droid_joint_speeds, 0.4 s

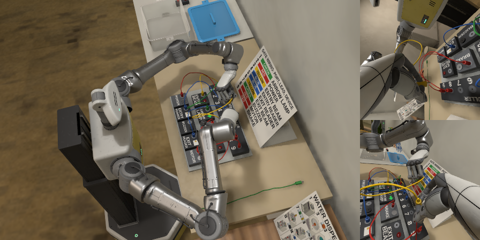R joints 73 67 -41 130 95 -62 41, 529 -75 1086, -12 29 -95, 68 73 14, 1, tips 18 38 122, 19 63 123, 7 49 67, -11 47 60. L joints 73 46 -35 94 130 -86 -92, 596 46 1052, 18 -57 -80, 87 47 -13, 1, tips 18 -37 122, 19 -61 123, 7 -49 68, -11 -47 60. Torso joints 604. Base. Camera 319 -890 2399, 2 56 -83, 97 -22 -13

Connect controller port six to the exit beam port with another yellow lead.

[-0.35, -0.21, -0.21, 0.15, -0.41, 0.25, 0.56, 1.00, 0.000, 0.000, 0.000, 0.000, 0.000, 0.000, 0.000, 0.000, 0.000, 0.000, 0.000, 0.000, -0.41, -0.05, 0.08, 0.15, -0.21, 0.09, -0.59, 1.00, -0.005, 0.030, 0.014, -0.007, -0.029, 0.022, 0.000, 0.000, 0.000, 0.000, 0.000, 0.000, -0.002, 0.000, 0.000, 0.000]
